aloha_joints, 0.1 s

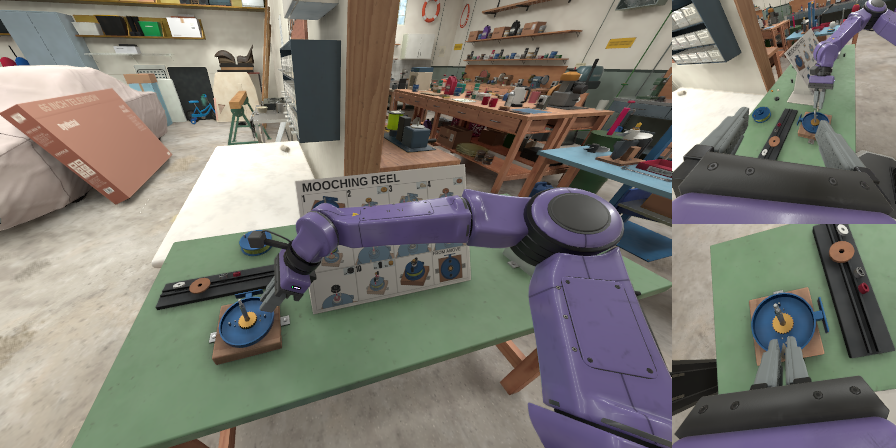R joints 123 31 67 107 119 54 -44, 448 45 87, 1 58 -81, 100 -2 0, 11. L joints 140 95 78 103 120 89 -89, 433 344 317, 43 -84 -32, -88 -31 -36, 94. Torso joints 613. Base. Camera 135 -21 495, 79 -20 -58, -25 -97 0
[2.450, 1.652, 1.354, 1.796, 2.095, 1.553, -1.555, 1.00, 2.146, 0.541, 1.172, 1.869, 2.074, 0.934, -0.761, 0.12, 0.613, 0.000, 0.000, 0.000]

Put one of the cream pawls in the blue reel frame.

[2.451, 1.652, 1.354, 1.797, 2.096, 1.552, -1.555, 1.00, 2.122, 0.505, 1.184, 1.839, 2.074, 0.923, -0.777, 0.07, 0.613, 0.000, 0.000, 0.000]
